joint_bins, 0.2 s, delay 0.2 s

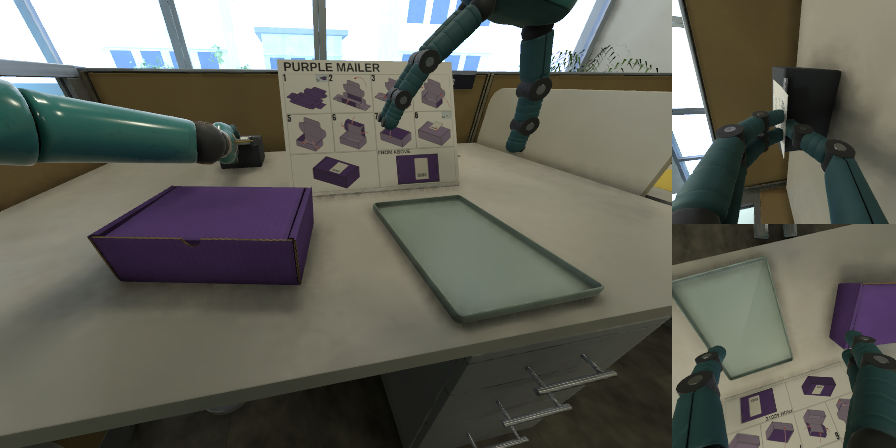R joints 88 64 -50 117 91 -91 -17, 453 -131 183, 7 18 -98, -1 98 18, 126, tips 0 -75 145, 12 74 147, -12 74 147. L joints 77 36 -57 46 -23 -34 100, 840 282 78, 96 18 -22, -21 -3 -98, 0, tips 0 7 145, 12 -6 147, -12 -6 146. Torso joints 419. Base. Head 0 32. Camera 191 0 222, 85 0 -53, 0 -100 0

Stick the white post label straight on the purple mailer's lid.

128 128 128 127 128 128 127 255 128 128 128 128 128 128 128 128 128 128 139 128 151 142 116 116 0 128 128 128 128 128 128 128 128 128 128 128 128 128 128 128
